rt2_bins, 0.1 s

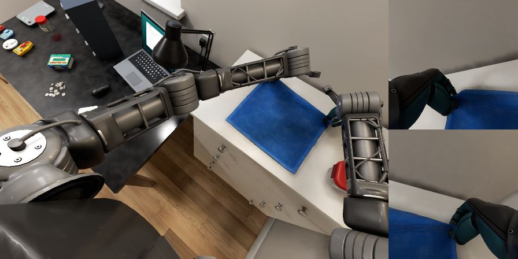R 755 -125 231, -3 1 -100, 92 -40 -3, 5, tips 17 41 121, 21 60 124, 4 61 124, -12 60 122. L 747 144 236, -1 -1 -100, -79 -61 1, 5, tips 16 -40 122, 21 -58 124, 4 -61 124, -12 -59 122. Base. Head 47 69. Camera 198 41 806, 25 26 -93, 73 -69 0

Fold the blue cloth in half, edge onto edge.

0 128 128 129 128 128 128 255 128 128 128 128 128 128 128 128 128 128 128 128 128 128 129 128 128 128 255 128 128 128 128 129 128 128 129 128 128 129 128 128 128 128 128 128
